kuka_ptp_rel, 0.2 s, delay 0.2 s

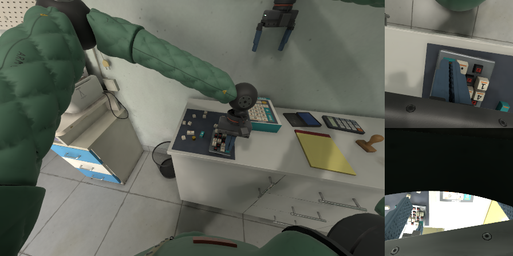R joints 131 57 -114 98 -68 98 -142, 740 -406 325, 0 0 -100, 0 -100 0, 110. L joints 110 5 -106 118 -66 70 82, 440 -191 48, -19 8 -98, 37 93 1, 3. Torso joints 465. Camera 140 -12 467, 71 -8 -70, -11 -99 0

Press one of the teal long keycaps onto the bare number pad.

R: PTP_REL {A1 0.15, A2 0.06, A3 0.04, A4 0.26, A5 0.00, A6 0.04, A7 0.21}
L: PTP_REL {A1 0.56, A2 0.73, A3 0.56, A4 -0.53, A5 1.08, A6 -0.23, A7 2.27}
L: GRIP(21.1)
